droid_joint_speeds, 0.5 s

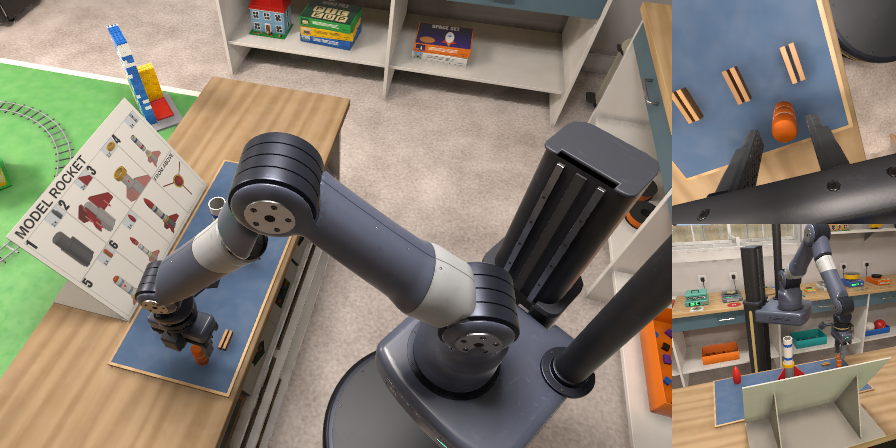R joints 48 54 82 0 44 -77, 389 -360 80, 0 1 -100, -49 87 1, 46. Torso joints 553. Base. Camera 445 115 970, -41 -46 -79, -75 67 0

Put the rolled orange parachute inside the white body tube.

[0.00, 0.03, -0.01, 0.00, -0.02, 0.00, 0.67, 0.000, 0.000, 0.000, 0.000]
